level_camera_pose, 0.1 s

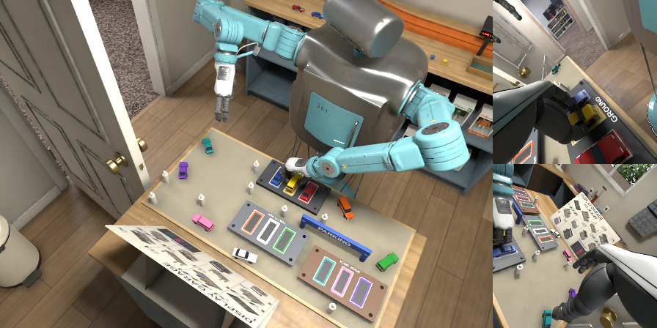R -44 800 803, 0 100 0, -21 0 -98, 80, tips 15 0 124, 21 94 125, 4 94 125. L 182 998 667, 0 100 0, 85 0 -53, 22, tips 15 -28 124, 21 -65 125, 4 -66 125. Base. Camera 1910, 2 81 59, 100 -2 0
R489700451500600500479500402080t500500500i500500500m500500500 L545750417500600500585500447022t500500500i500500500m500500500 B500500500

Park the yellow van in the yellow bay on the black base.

L546750417500600500585500447007t501493498i500504499m500502499
